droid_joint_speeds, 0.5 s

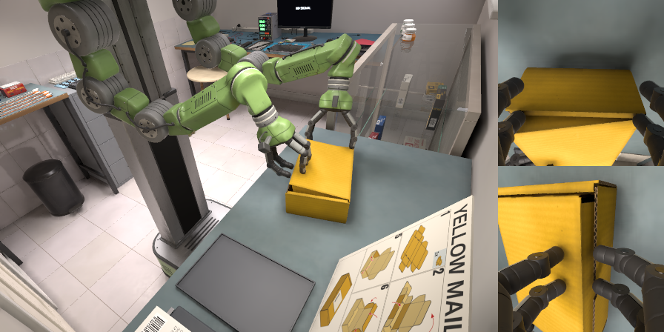R joints -14 -11 60 70 37 -113 -143, 575 -69 94, 43 11 -89, -87 -22 -45, 27, tips 18 -23 146, 18 19 145, -18 19 145, -18 -23 146. L joints 2 15 46 48 72 -131 -113, 606 113 78, 8 -40 -91, 97 23 -2, 110, tips 18 63 147, 18 -63 147, -18 -65 146, -18 63 146. Torso joints 725. Base. Camera 818 -584 544, -48 63 -61, 83 54 -10

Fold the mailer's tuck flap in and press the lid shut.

[0.00, 0.30, 0.04, -0.47, 0.22, -0.39, 0.22, 0.70, 0.000, -0.011, 0.002, 0.000, 0.017, 0.003, 0.000, 0.019, 0.004, 0.000, -0.018, 0.005, 0.00, 0.00, 0.00, 0.00, 0.00, 0.00, 0.00, 0.13, 0.000, 0.000, 0.000, 0.000, 0.000, 0.000, 0.000, 0.004, -0.001, 0.000, 0.000, 0.000, 0.000, 0.000, 0.000, 0.000]
